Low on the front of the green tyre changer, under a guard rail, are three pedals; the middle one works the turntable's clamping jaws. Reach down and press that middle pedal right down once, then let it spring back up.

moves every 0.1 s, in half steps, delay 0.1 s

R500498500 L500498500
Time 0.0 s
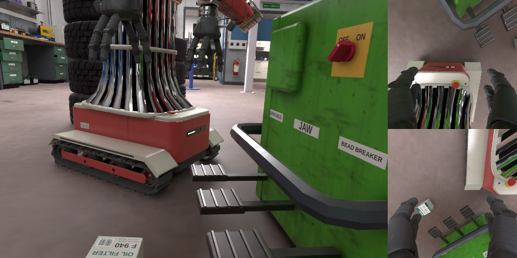C514 R457495414500600500550500586126t518426647i518574647m482574647r482426647e383410389 L510499462500600500450500414126t518574647i518426647m482426647r482574647e554446531

Rt500508503i500496502m500496502r500504502
Rt500537510i500481507m500481507r500519507
Rt500569507i500458510m500458510r500542510
Rt500589489i500447507m500447507r500553507
Rt500575476i500452502m500452502r500548502
Rt500543479i500471499m500471499r500529499
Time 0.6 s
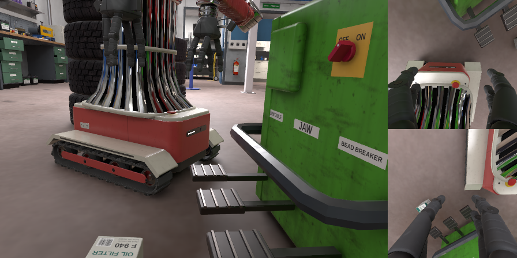C514 R457495414500600500550500586028t518495655i518538657m482538657r482462657e383410389 L511499462500600500450500414126t518574647i518426647m482426647r482574647e554446531

Ri500491499m500491499r500509499
Rt499516489i500485498m500498499r500502499
Rt495503496i500475490m500491491r500509491
Rt488489501i500475474m500494475r500506475
Rt485478502i500482457m500501458r500499458
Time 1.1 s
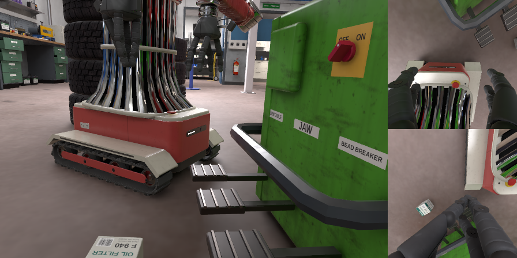C514 R457495414500600500550500586000t517521645i518529657m482509654r482491654e383410389 L511499462500600500450500414126t518574647i518426647m482426647r482574647e554446531

Ri500485460m500504463r500496463
Rt494488500i500495473m500502477r500498477
Rt497495499i500504493m500502494r500498494
Ri500503497m500503497r500497497
Rt499500500i500502497m500503497r500497497
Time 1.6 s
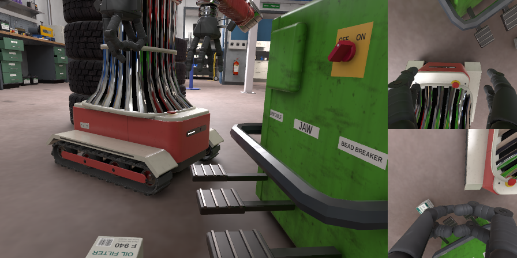C514 R457495414500600500550500586000t501500646i518510612m482508611r482492611e383410389 L511499462500600500450500414126t518574647i518426647m482426647r482574647e554446531

R511508492500500498500i500500497
R527524478497500496500
R547542463495500495500t500500501
R562554452495500493500i500499499
R571562445495500493500t500501501
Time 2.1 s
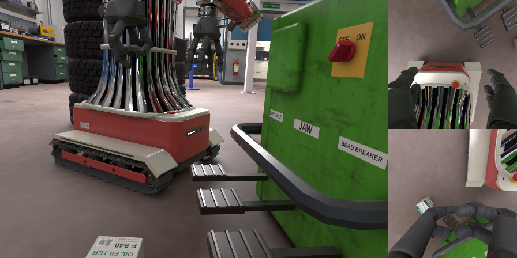C514 R462500410502600499550500586000t500500646i518512609m482511608r482489608e386416391 L511499462500600500450500414126t518574647i518426647m482426647r482574647e554446531

R571562445495500491500
R573562445492500489500
R571560445492500489500
R569560445492500489500e550556521
R569564445492500489500
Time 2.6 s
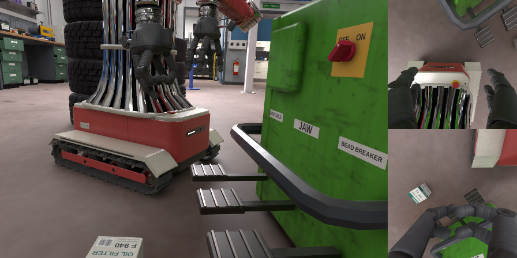C514 R481517396509599493550501586000t500500647i518511608m482511608r482489608e397432395 L511499462500600500450500414126t518574647i518426647m482426647r482574647e554446531

R567566448492500489500
R567568448492500489500
R563568450492500489500
R562574452492500489500
R556580457493500491500
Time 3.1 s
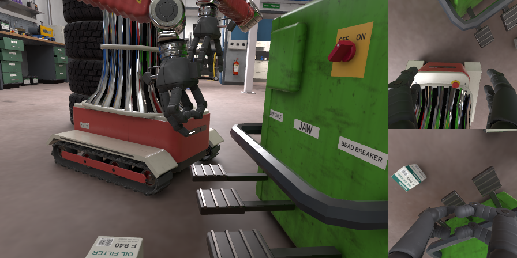C514 R497533384517598488550502586000t500501647i518511608m482511608r482489608e413445399 L511499462500600500450500414126t518574647i518426647m482426647r482574647e554445531

R549584462493500491500
R534580473495500493500
R522574483495500495500
R511562490
R504548497
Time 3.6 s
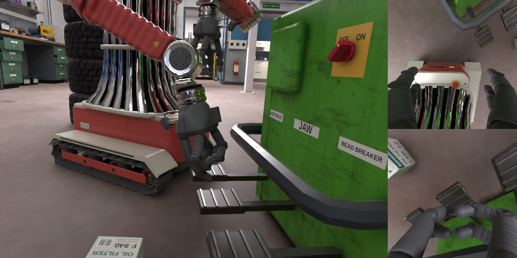C514 R510554374524596483550502586000t500501647i518511608m482511608r482489608e431453404 L511499462500600500450500414126t518574647i518426647m482426647r482574647e554445531

R500538500
R498536502
R498536500
R497538505t501498501
R495538507
